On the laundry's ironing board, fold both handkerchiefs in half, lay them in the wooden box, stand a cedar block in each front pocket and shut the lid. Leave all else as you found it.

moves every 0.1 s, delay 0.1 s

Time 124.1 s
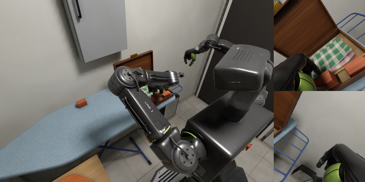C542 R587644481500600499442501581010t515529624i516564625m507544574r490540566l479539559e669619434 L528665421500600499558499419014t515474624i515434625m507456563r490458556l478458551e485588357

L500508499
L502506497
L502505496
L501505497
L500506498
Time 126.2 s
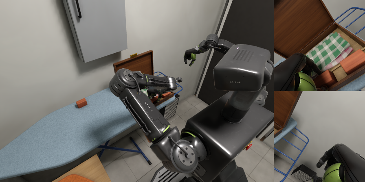C542 R587644482500600499442501581010t515529624i516564625m507544574r490540566l479539559e669619434 L528673422500600499558499419017t515475624i516431625m507456563r490458556l478458551e486592360

hold
Lt500503500
L500501498t500508500i500494500m500500502r500500501l500501501
L500497498t500510501m500501506r500501502
L499491498t500506501i500495500m500502507r500501506l501502505
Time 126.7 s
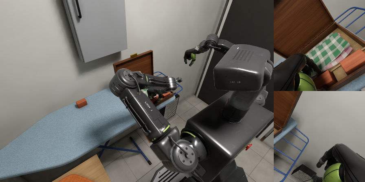C542 R587644482500600499442501581010t515529624i516564625m507544574r490540566l479539559e669619434 L528673421500600499558499419025t515481624i516427625m507456564r490458556l478459551e485592360

L493483497t500501501m500501507r500501504l501501503
L486478494t500499500i500499500m499500505l501501506
L474477489r500500502l500501504
L463482486m500499502l500501504
L455488484500499500500r500500502l500500502e476496462
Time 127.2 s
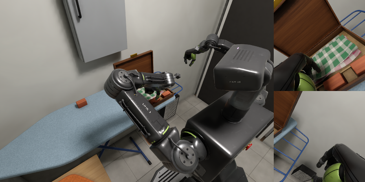C542 R587644482500600499442501581010t515529624i516564625m507544574r490540566l479539559e669619434 L519663419500600500558500419029t515484624i515423625m506457573r490459562l478461558e478588348

L451494483r500500502e477500461
L450498484r500500502e477505460
L449501484r500500502e479509461
L448501483e481510461
L449500483r500500501e484511462
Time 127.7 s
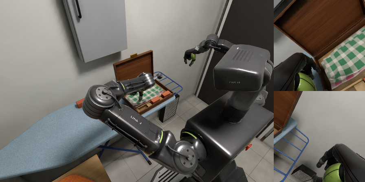C542 R587644481500600499442501581010t515529624i516564625m507544574r490540566l479539559e669619434 L492661412500600500559500419029t515484624i515423625m506456574r490459565l478461559e465591327

L449501483e488511465
L449501484
L449501484
L449502483500499500500
L449501484
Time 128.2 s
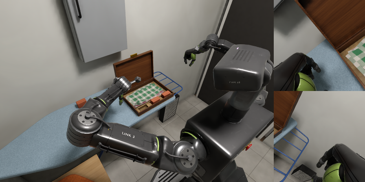C542 R587644481500600499442501581010t515529624i516564625m507544574r490540566l479539559e669619434 L464661405500600500559500419029t515484624i515423625m506456574r490459566l478461559e458599310

L450500486
L450502491
L450503497
L451504506
L452505514
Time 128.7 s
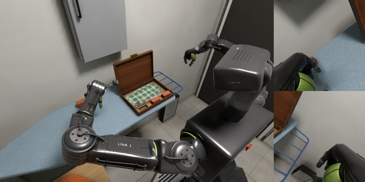C542 R587644481500600500442500581010t515529624i516564625m507544574r490540566l479539559e669619434 L436661402500600500560500420029t515484624i515423625m506456574r490459566l478461559e456605307

L454505518
L458505517
L469504513
L480503508
L491501504
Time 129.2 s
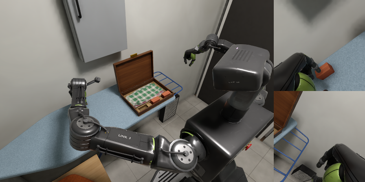C542 R587644482500600499442501581010t515529624i516564625m507544574r490540566l479539559e669619434 L415664411500600500560500420029t515484624i515423625m506456574r490459566l478461559e456610320

hold
hold
hold
L496504504
L492507510
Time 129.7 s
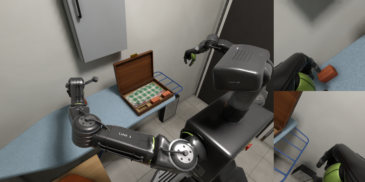C542 R587644481500600500442500581010t515529624i516564625m507544574r490540566l479539559e669619434 L413664412500600500560501420029t515484624i515423625m506456574r490459566l478461559e457610322

L489512515
L488516516499499500500
L492518511
L496517505
L499513500
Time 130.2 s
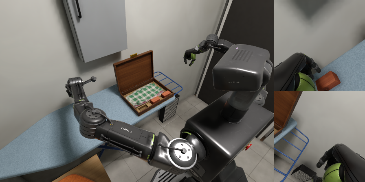C542 R587644482500600499442501581010t515529624i516564625m507544574r490540566l479539559e669619434 L408672419500600499560499420029t515484624i515423625m506456574r490459566l478461559e459617333

L500509499
hold
L501502499
hold
Lt500488500i500511500
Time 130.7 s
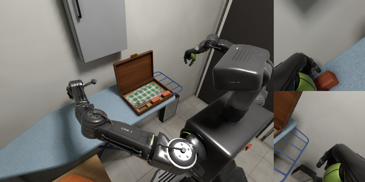C542 R587644481500600499442501581010t515529624i516564625m507544574r490540566l479539559e669619434 L408675419500600499560500420029t515484624i515423625m506456574r490459566l478461559e459618333

L500500499
Lt500489500i500512500
Lt500498500i500501500
Lt501495498i501506498m500500499r500500499l500500499
Lt501488496i502512496m500500497r500500497l501500497
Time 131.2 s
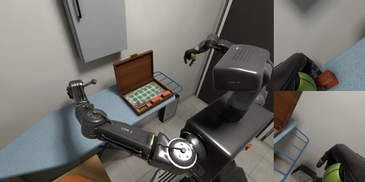C542 R587644481500600499442501581010t515529624i516564625m507544574r490540566l479539559e669619434 L408675419500600500561500420016t515475625i515432626m507456574r490459566l478461559e459618333

Lt501484495i502516495
Lm500500497r500500497
Lt501484496m500500497r500500497l500500498
Li502516495m500500497l500500498
Lm500500497r499500497l500499498
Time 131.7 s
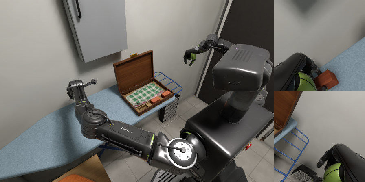C542 R587644481500600499442501581010t515529624i516564625m507544574r490540566l479539559e669619434 L408675419500600499561500420014t515473624i516434625m507456569r491460561l479461556e459618333

Lm500500497r499500497l501499498
hold
L501498498m500500497r500499498l500499498
L503494497
L509489494e499487490
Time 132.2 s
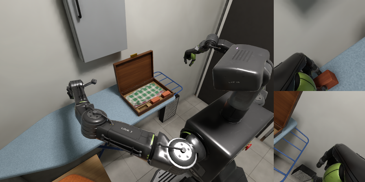C542 R587644481500600499442501581010t515529624i516564625m507544574r490540566l479539559e669619434 L408674419500600499561500420014t515473624i515434625m507456565r490459558l479459553e458617332

L518485489m500499498r500499499l500499499e498480479
L528483482501500500500e496478468
L538485477e497479461
L544488474r500499499l500500499
L545488474
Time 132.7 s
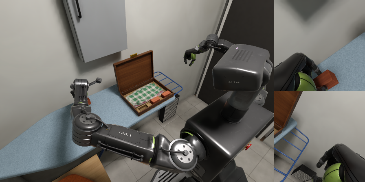C542 R587644481500600499442501581010t515529624i516564625m507544574r490540566l479539559e669619434 L422666411499600501560501420014t515473624i515434625m507455563r490458557l478458551e456607315

L545489476
L546491480
L549494487500501499500e503491484
L551496495
L552498501
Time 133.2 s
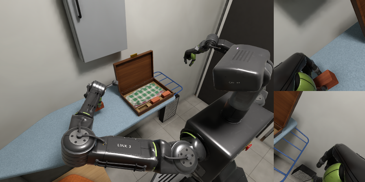C542 R587644481500600499442501581010t515529624i516564625m507544574r490540566l479539559e669619434 L446661400500600501560501420014t515473624i515434625m507455563r490457556l478458551e457603303

L552500504
L553501506499501500500e504487518
L553501506e506484523
L553501505500501500500e507484526
L553500506
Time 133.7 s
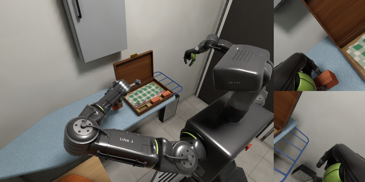C542 R587644481500600499442501581010t515529624i516564625m507544574r490540566l479539559e669619434 L475660402500600500559500419014t515473624i515434625m507455563r490457556l478458551e459596313

L551501506
L549503507
L545504508e515487536
L540507508e516489535
L531507508e513493528
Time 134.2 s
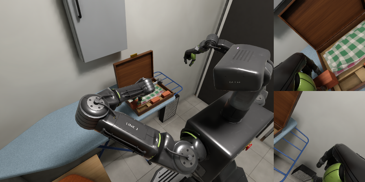C542 R587645482500600499442501581010t515529624i516564625m507544574r490540566l479539559e669619434 L501661405500600500559500419014t515473624i515434625m507455563r490457556l478458551e467590332

L520506505
L511503502
L504501500
hold
hold
